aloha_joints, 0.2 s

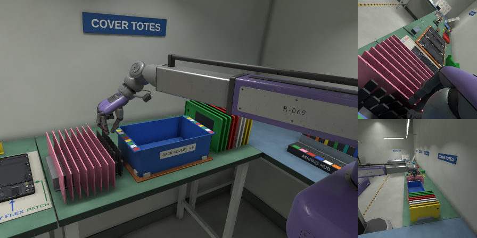R joints -16 87 232 35 -71 -80, 746 314 149, 11 0 -99, 4 100 0, 6, tips 15 37 122, 24 58 122, 6 57 123, -9 31 79, -18 32 71. Torso joints 691. Base. Camera -21 591 539, 74 -55 -38, -57 -82 9
[-0.287, 1.514, 0.232, 0.612, -1.237, -1.401, 0.06, 0.015, 0.037, 0.122, 0.024, 0.058, 0.122, 0.006, 0.057, 0.123, -0.009, 0.031, 0.079, -0.018, 0.032, 0.071, 0.691, 0.000, 0.000, 0.000]

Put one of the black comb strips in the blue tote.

[-0.275, 1.486, 0.245, 0.621, -1.235, -1.453, 0.06, 0.015, 0.037, 0.122, 0.024, 0.058, 0.122, 0.006, 0.058, 0.123, -0.009, 0.031, 0.078, -0.018, 0.032, 0.071, 0.691, 0.000, 0.000, 0.000]
